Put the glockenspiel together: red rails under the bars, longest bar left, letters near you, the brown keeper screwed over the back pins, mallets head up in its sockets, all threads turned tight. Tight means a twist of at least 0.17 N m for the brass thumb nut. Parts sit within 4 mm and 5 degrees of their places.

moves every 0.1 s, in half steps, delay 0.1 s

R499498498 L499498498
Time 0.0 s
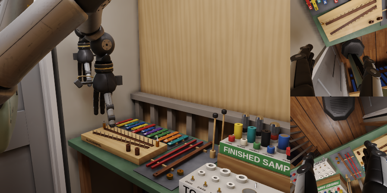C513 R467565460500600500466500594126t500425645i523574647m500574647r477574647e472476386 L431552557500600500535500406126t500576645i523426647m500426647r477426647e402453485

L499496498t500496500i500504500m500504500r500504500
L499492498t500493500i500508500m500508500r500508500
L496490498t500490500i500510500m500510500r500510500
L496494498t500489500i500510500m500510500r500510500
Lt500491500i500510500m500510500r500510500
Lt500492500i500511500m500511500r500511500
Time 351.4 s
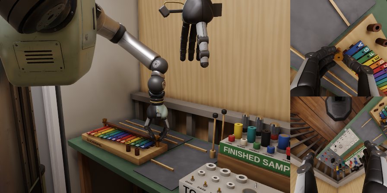C513 R533515420500600500497500600126t500425645i523574647m500574647r477574647e515426348 L510611527499600502400499504019t500519644i523487645m500482647r477488645e466497567

L502496499500508500500m500515495
L503496497500542500500m500517494
L504496499500578500500t500482492m500519494
L504496499500594500500t500484493m500518494
L503496497502600499500t500485494i500499501r500499501e513492497
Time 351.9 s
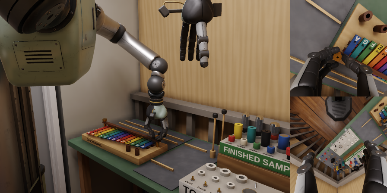C513 R533515420500600500497500600126t500425645i523574647m500574647r477574647e515426348 L510611527499600501409498542018t500516644i523494643m500480647r477495643e466497567

L502496496502598499500t500486494m500517494
L502496496501600502500t500486495
L502496496501598502500t500487495i500499501m500516495r500499501
L499496496500598500500t500488495i500498500r500498500
L499496496500600500500t500488495i500498500m500515495r500498500
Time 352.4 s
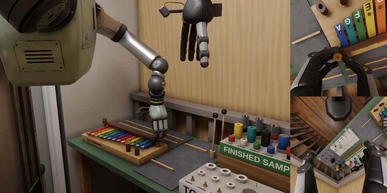C513 R533515420500600500497500600126t500425645i523574647m500574647r477574647e515426348 L510611527499600502479498598019t500517644i523492644m500481647r477493644e467496567

L499496496501598502500t500489496m500514495
L497496497501598502500t500490496
L497498497500590500500t500489495
L496498498500556500500t500488495m500515495
L496496498
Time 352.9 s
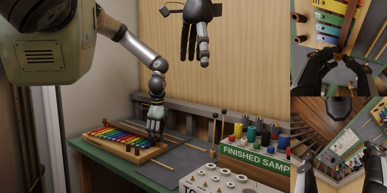C513 R533515420500600500497500600126t500425645i523574647m500574647r477574647e515426348 L511611527499600501560500580019t500517644i523491644m500481647r477492644e468496567

hold
Lt500487495i500501500m500516495r500501500
Lt500485494i500502500m500517495r500502500
Lt500483493i500503499m500518494r500503499
L496496498502504499500t500482492i500503499m500519493r500503499
L498498501502522499500i500503499r500503499
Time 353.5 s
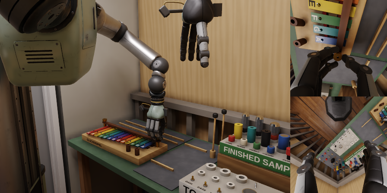C513 R533515420500600500497500600126t500425645i523574647m500574647r477574647e515426348 L511611527499600501564500577018t500516644i523493643m500480648r477494643e468496567

L501498502500540500500m500520493
L501496502500548500500
L500496500502548499500
L500498500502548499500t500484493m500523492
L500498500502550499500
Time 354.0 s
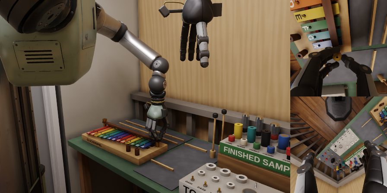C513 R533515420500600500497500600126t500425645i523574647m500574647r477574647e515426348 L511611527499600501590501544018t500515644i523495643m500479648r477496643e468496567

L499496498502550499500e509494498
L499496498502550499500
L500498500502548499500
L498498501502550499500
L498496501502550499500
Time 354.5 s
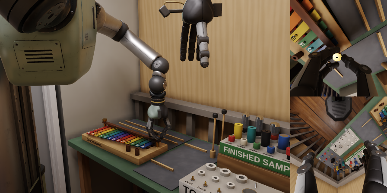C513 R533515420500600500497500600126t500425645i523574647m500574647r477574647e515426348 L511611526499600501600501503018t500515644i523495643m500479648r477496643e469495567

L498496501500548500500
L498498501500550500500
L498498501502550499500
L498496501502550499500
L498496501502550499500
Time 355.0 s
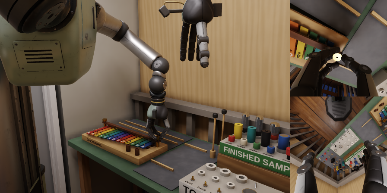C513 R533515420500600500497500600126t500425645i523574647m500574647r477574647e515426348 L511611526498600501591502458019t500515644i523495643m500479648r477496643e469495566

L498498501502550499500
L497498500500546500500
L497496497500530500500
hold
hold
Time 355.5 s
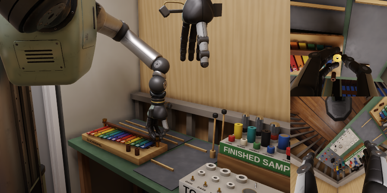C513 R533515420500600500497500600126t500425645i523574647m500574647r477574647e515426348 L511611526498600502569502428017t500515644i523495643m500480648r477496643e469495566

Li500501500m500523491r500501500
hold
hold
L497496497
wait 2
L497496497500516500500
L495496497500530500500
L495496497502534499500
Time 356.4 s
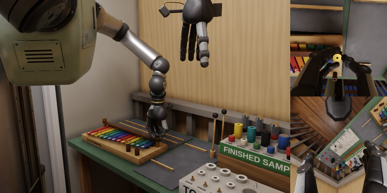C513 R533515420500600500497500600126t500425645i523574647m500574647r477574647e515426348 L511611526498600502564502423017t500515644i523496643m500480648r477497643e470495566

L497496497502532499500
L497496497500520500500
L499496498499508498500
Lt500484494m500524490
hold
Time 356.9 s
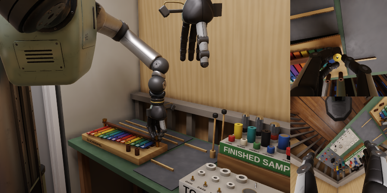C513 R533515420500600500497500600126t500425645i523574647m500574647r477574647e515426348 L511611526499600502549502413017t500515644i523496643m500480648r477497643e469495566

L499496498500504500500
L497496497500516500500
L497498497500528500500e509496498
L496498498500534500500
L496496498500534500500
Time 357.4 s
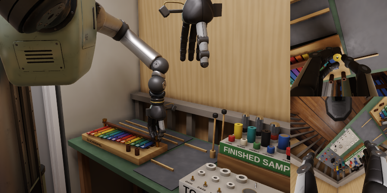C513 R533515420500600500497500600126t500425645i523574647m500574647r477574647e515426348 L511611526499600501536502407017t500515645i523496643m500480648r477497643e470494566

L496496498500522500500
hold
hold
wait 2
L497498497502516499500
L496498498502530499500
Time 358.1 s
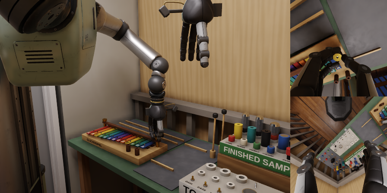C513 R533515420500600500497500600126t500425645i523574647m500574647r477574647e515426348 L510611525499600501525501403018t500515645i523496643m500480648r477497643e470494567

L496496498500536500500
L497498500500534500500
L499498498500522500500
hold
hold
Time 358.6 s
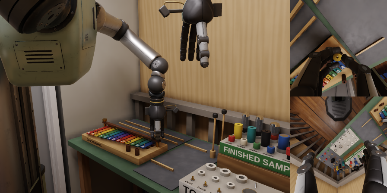C513 R533515420500600500497500600126t500425645i523574647m500574647r477574647e515426348 L510611525499600502499502400018t500515645i523496643m500480648r477497643e469494567

hold
hold
L497496500500516500500
L496496498500532500500
L496498498500536500500
L496498498500536500500
